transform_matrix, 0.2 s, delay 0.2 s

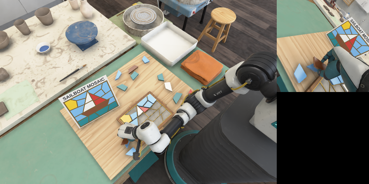R 412 -411 66, 2 -2 -100, 46 -89 3, 14, tips 14 26 124, 15 65 125, 6 44 65, -10 41 58, -21 41 53. Base. Camera 499 -209 924, -32 -37 -87, -73 68 -1
matrix: 0.890 0.455 0.018 0.412 0.456 -0.890 -0.021 -0.411 0.007 0.027 -1.000 0.066; gripper: 0.014; thumb: 0.014 0.026 0.124; index: 0.015 0.065 0.125; middle: 0.006 0.044 0.065; ring: -0.010 0.041 0.058; little: -0.021 0.041 0.053
base: 0.000 0.000 0.000

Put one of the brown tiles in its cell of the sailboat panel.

matrix: 0.984 0.176 -0.001 0.311 0.176 -0.984 -0.022 -0.408 -0.005 0.022 -1.000 0.067; gripper: 0.000; thumb: 0.016 0.042 0.120; index: 0.018 0.050 0.120; middle: 0.006 0.045 0.062; ring: -0.010 0.041 0.057; little: -0.022 0.042 0.051
